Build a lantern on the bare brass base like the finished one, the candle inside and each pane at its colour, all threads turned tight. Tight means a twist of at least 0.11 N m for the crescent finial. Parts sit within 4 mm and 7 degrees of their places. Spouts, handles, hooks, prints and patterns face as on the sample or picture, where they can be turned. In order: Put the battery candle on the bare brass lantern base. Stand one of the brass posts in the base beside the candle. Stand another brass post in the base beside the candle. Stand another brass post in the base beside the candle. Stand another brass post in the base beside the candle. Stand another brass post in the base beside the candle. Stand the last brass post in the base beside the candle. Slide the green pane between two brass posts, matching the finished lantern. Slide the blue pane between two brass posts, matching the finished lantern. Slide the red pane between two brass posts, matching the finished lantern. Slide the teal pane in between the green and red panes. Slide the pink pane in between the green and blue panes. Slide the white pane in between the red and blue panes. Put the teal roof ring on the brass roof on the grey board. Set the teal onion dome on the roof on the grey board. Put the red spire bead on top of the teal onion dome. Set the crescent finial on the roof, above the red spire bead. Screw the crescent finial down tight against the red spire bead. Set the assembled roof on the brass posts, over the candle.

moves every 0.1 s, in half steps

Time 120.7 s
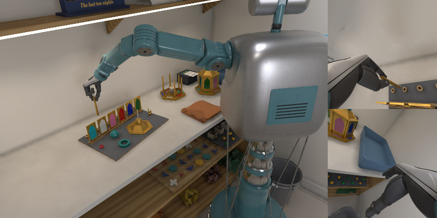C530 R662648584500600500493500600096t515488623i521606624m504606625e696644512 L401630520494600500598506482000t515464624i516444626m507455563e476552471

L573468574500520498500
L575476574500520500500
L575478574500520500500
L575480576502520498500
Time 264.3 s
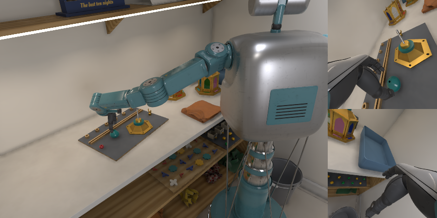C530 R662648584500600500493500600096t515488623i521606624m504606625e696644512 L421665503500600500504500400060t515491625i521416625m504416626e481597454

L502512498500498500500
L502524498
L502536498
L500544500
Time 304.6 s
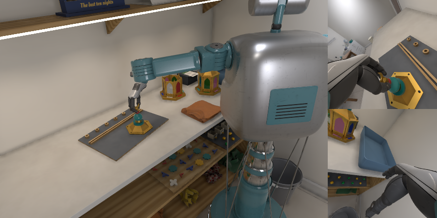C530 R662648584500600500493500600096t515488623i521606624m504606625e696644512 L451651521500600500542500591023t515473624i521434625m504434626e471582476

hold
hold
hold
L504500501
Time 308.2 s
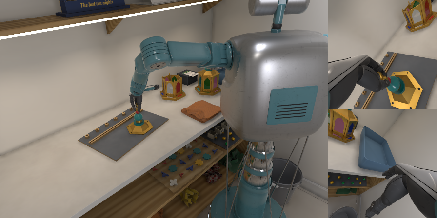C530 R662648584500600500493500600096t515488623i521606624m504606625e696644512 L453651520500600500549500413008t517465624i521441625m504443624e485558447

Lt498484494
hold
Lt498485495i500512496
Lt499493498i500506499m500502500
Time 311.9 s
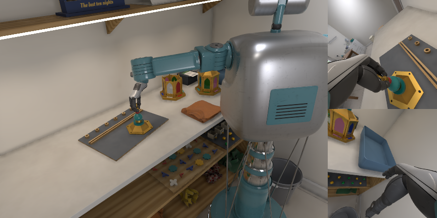C530 R662648584500600500493500600096t515488623i521606624m504606625e696644512 L452651521500600500540500591012t515467625i521438625m504441625e470581477

Lt501494498i500509498m500500499
Lt501490496i499511497m500502498
hold
L500500500500502500500t501494498i499507498m500501500
L500500500500532500500t501492498i500508498m500501500e505506480
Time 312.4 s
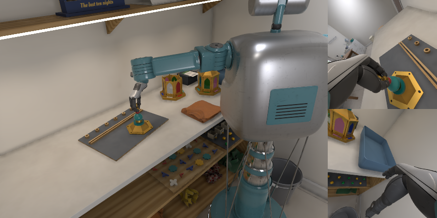C530 R662648584500600500493500600096t515488623i521606624m504606625e696644512 L452651521500600500541500591010t515466624i521441625m504441624e470581477

L502502500500572500500t501490497i500509497
L502502500500598500500t501489497m500502499e517504432
L502502500500604500500t501487496i499511496m500503499
L502502500500604500500t502485495i499511496e532494409
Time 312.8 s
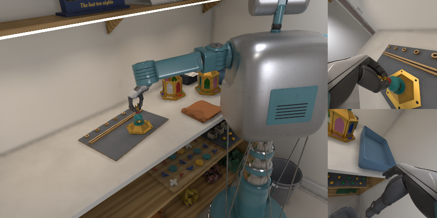C530 R662648584500600500493500600096t515488623i521606624m504606625e696644512 L452651521500600500587500549009t515466624i521441625m504442624e474581464

L502500500500606500500t502485495i499512496m500503499
L502500498500606498500
L502502498500606498500e549470420
L502502498502604500500
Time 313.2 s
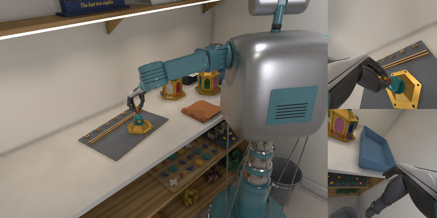C530 R662648584500600500493500600096t515488623i521606624m504606625e696644512 L452651521500600499598499482009t515465624i521441626m504442624e483577446

L503502496502604498500
L501502496500592498500
L498502498502574498500
L496500499502546500500
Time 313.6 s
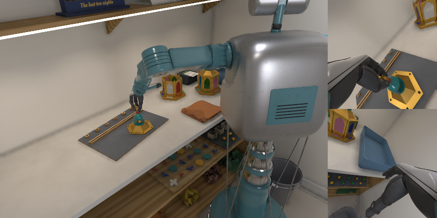C530 R662648584500600500493500600096t515488623i521606624m504606625e696644512 L453651520500600499557500418009t515465624i521441626m504442624e486561444

L496500499500518500500e494476517
Lt502486495
Lt501491497i499509497m500502499
Li499508497
Lt500496499i500504499m500501500
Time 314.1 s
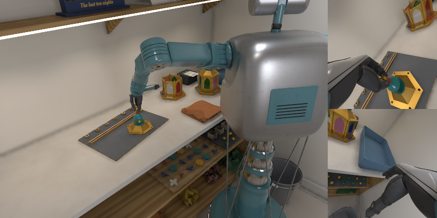C530 R662648584500600500493500600096t515488623i521606624m504606625e696644512 L453651520500600500550500414010t515466624i522441626m504442624e485558447

L500500500t500499500i501500500m500499500
Lt500501500i500499500
Lt500501500i500498500m500498500
Lt500502500i499498500m500497500
Lt500503500i500496500m500495500
Lt500505500i500494500
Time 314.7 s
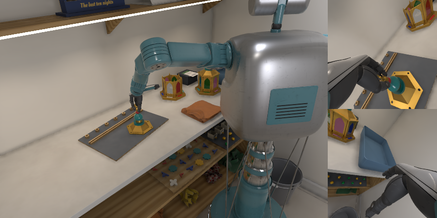C530 R662648584500600500493500600096t515488623i521606624m504606625e696644512 L453651520500600499550500414017t515469624i522437626m504438624e485558447

Lt500503500i500496500m500496501
hold
hold
L502502500500478500500e507528481
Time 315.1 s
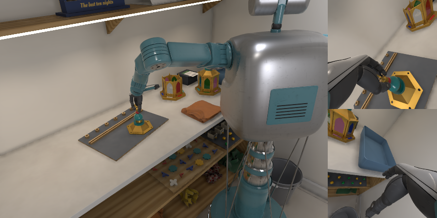C530 R662648584500600500493500600096t515488623i521606624m504606625e696644512 L453651520500600499552499415022t515472624i521434626m504435625e485558447

L502502500500446500500
L500500502500424500500
L498498502500410500500
L498498502500400502500
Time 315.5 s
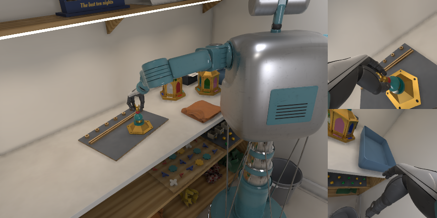C530 R662648584500600500493500600096t515488623i521606624m504606625e696644512 L453651521501600500591499458022t515472624i521434626m504435625e486573442

L498500502500396502500
L498500502498394500500
L500500500498394500500
L500500500498394500500e460520592
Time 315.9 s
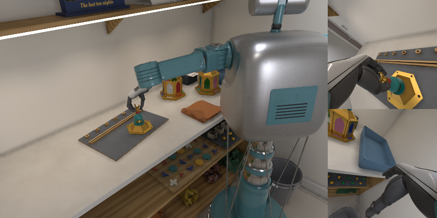C530 R662648584500600500493500600096t515488623i521606624m504606625e696644512 L452651521500600501597500525022t515472624i521434626m504435625e476580457

Re500500500 L500502498498394500500
L500502498498398498500
L500500498498412500500
L502500498498432500500
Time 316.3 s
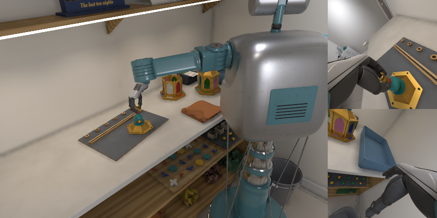C530 R662648584500600500493500600096t515488623i521606624m504606625e696644512 L452651520500600500550500587022t515472624i521434626m504435625e471581473

L502500500498462500500
hold
L500500500
L500500500500500498500
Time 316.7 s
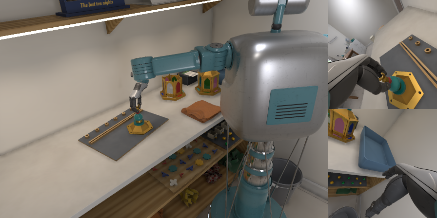C530 R662648584500600500493500600096t515488623i521606624m504606625e696644512 L452651521500600500540500592022t515472624i521434626m504435625e470581477

hold
L500500500500500500500
Lt500498500i500505499m500503500
Lt500495500i500507499m500505500
Li500506500m500505500
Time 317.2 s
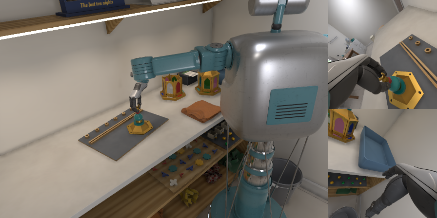C530 R662648584500600500493500600096t515488623i521606624m504606625e696644512 L452651521500600500540500592020t515471624i521436625m504436625e470581477

L500502500t500496500i500504500m500505500
Lt500496500i500499500m500504500
Lt500497499i499503499m500501499
Lt501493498i499506498m500501499
Li499507498
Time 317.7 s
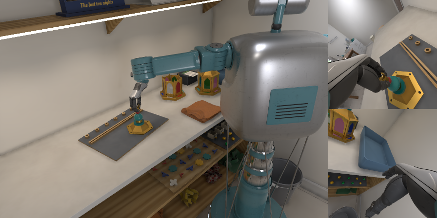C530 R662648584500600500493500600096t515488623i521606624m504606625e696644512 L452651521500600500540500592012t515467624i521439625m504441625e470581477

Lt500494498i500505498
Lt500494498i500506498
L500500500500508500500t500492497i500507498m501502499e503506492
L500502500500544500500t500490497i499508498m501503499e506510471
L500502500502582500500
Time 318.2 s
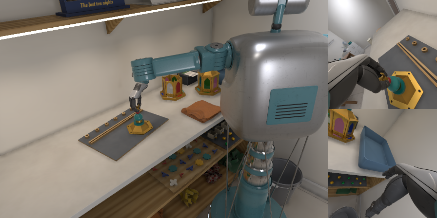C530 R662648584500600500493500600096t515488623i521606624m504606625e696644512 L452651521500600500546500589010t515466624i521441625m504441625e471582474

L502500500502600500500t501490497i499508497
L502502500502604500500t501488496i499509496m500504498
L502502500500606500500t501486495i500511496e534490410
L502500500500606500500t502484495m500505498
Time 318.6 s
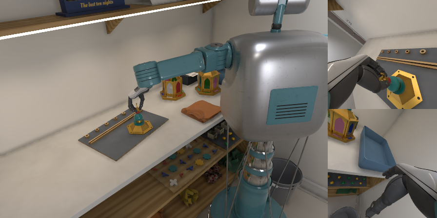C530 R662648584500600500493500600096t515488623i521606624m504606625e696644512 L452651521500600500597500526009t515466623i521441625m504442624e476581458

L502500498502606500500
L502500498502606500500e551468422
L502502498500606498500i498511496
L500502498500602498500
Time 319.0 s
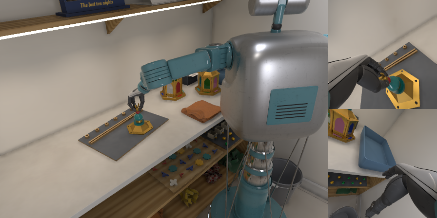C530 R662648584500600500493500600096t515488623i521606624m504606625e696644512 L453651521500600499586499450008t515465623i522441625m504442625e485573442

L500502498502588498500
L498500498502568500500
L498500500502538500500
hold
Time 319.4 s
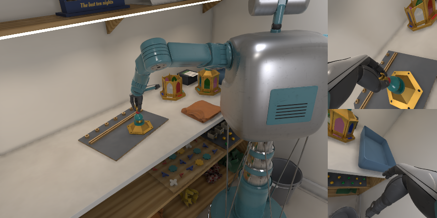C530 R662648584500600500493500600096t515488623i521606624m504606625e696644512 L453651520500600499552500415009t515465624i521441625m504442625e485558447

hold
Lt501490497i500508497m500502499
Lt501493498i500506498m500501500
Lt500497499i500502499
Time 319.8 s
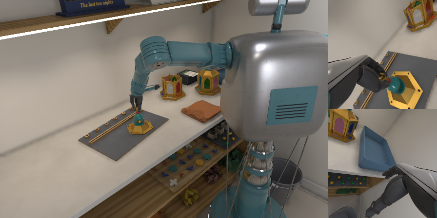C530 R662648584500600500493500600096t515488623i521606624m504606625e696644512 L453651520500600500551500414009t515466624i521441625m504442625e485557447

Lt500500499i499499500m500499500
Lt500501500i499498500m500499500
Lt500501500i500498500m500498500
Lt500502500i500498500m500497500
Lt500503500i500496500m500495500
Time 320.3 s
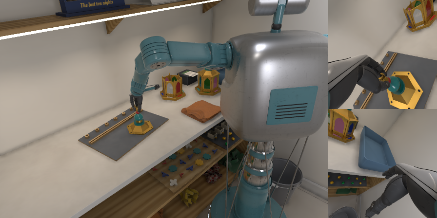C530 R662648584500600500493500600096t515488623i521606624m504606625e696644512 L453651520500600500551500414014t515468624i521439625m504440625e485557447

Lt501504500
Lt500502500m500497500
Lt500501500m500498500
L500500500500494500500i500499500
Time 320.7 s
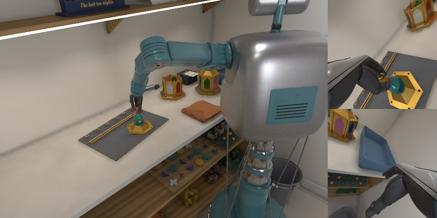C530 R662648584500600500493500600096t515488623i521606624m504606625e696644512 L453651520500600500551500414021t515471624i521435625m504435625e485558447

L500500500500468500500t500501500e510542471
L500500500498440500500m500499500
L500500502500422500500
L500500502500408500500
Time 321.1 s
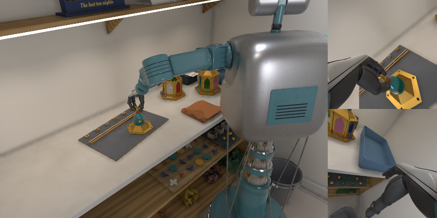C530 R662648584500600500493500600096t515488623i521606624m504606625e696644512 L453651520501600500584499446022t515472624i521435625m504434625e486570442

L500498502500398500500
L498498502498396502500
L498500502498396502500e451532580
L500500500498396500500
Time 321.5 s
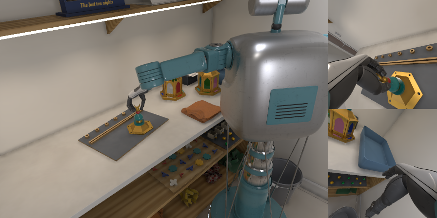C530 R662648584500600500493500600096t515488623i521606624m504606625e696644512 L452651521500600501598500521023t515472624i521434625m504434625e478579453

L500500500498396500500
L500502498498396500500
L500500500498402500500
L502500500498418498500e486502559
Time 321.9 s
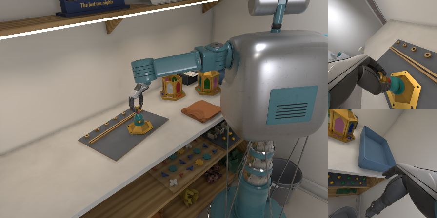C530 R662648584500600500493500600096t515488623i521606624m504606625e696644512 L452651521499600501564500577023t515472624i521434625m504434625e471581471

L502500498498440498500
L500500498498470500500
hold
L500502500500500500500
hold
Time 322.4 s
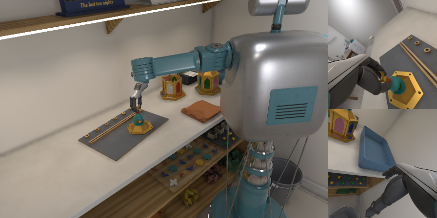C530 R662648584500600500493500600096t515488623i521606624m504606625e696644512 L453651521500600500541500591023t515472624i521434625m504434625e470581476

hold
L498500500
L498500498
hold
hold
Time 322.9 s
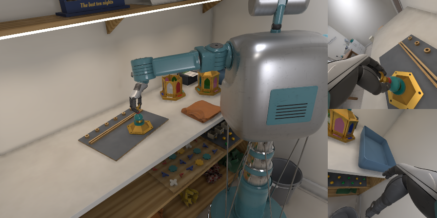C530 R662648584500600500493500600096t515488623i521606624m504606625e696644512 L452651520500600500541500591023t515472624i521434625m504434625e470581476

Li500501500m500501500
Lt500497500i500504500m500504500
hold
Li500504500m500504500
Lt500497500i500505500m500504500
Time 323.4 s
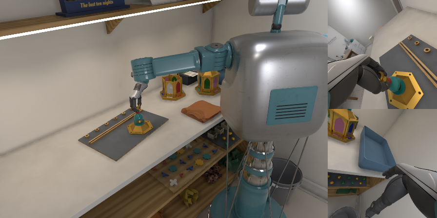C530 R662648584500600500493500600096t515488623i521606624m504606625e696644512 L452651520500600500541500591016t515469624i521439625m504438625e470581476

Lm500504500
Lt500497500
Lt500498500i500502499m501500500
Lt501494498i500505498m500500499
Lt501491498i500506498m500501499
Lt501491497m500502499
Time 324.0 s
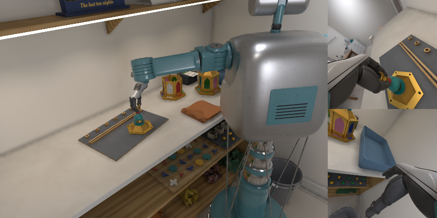C530 R662648584500600500493500600096t515488623i521606624m504606625e696644512 L452651520500600500541500591011t515467624i521441625m504441625e470581476

Lt501491498i499507498m500504499
L500502500500502500500t501490497i499508497
L500502500500536500500t501489497i499509497
L500502502500576498500e512508451
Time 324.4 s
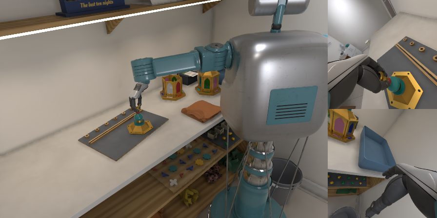C530 R662648584500600500493500600096t515488623i521606624m504606625e696644512 L452651521500600500550500586010t516467624i521442625m504442625e471581475

L502502502500598498500t501487496i499510497m501504499
L502502500500604500500t501485495i499511496m501504498
L502502500500606500500t501484495m501505498
L504502501500604500500m500505498e540486410
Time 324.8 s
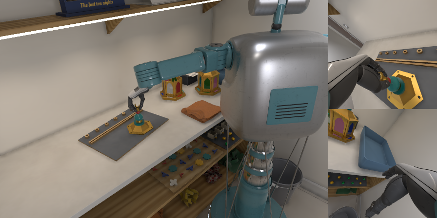C530 R662648584500600500493500600096t515488623i521606624m504606625e696644512 L452651521500600499598500519009t516466624i521442625m505442625e476580459

L504502501502604498500i500511496
L504502499502604498500
L502502498500606500500
L502504498500604498500
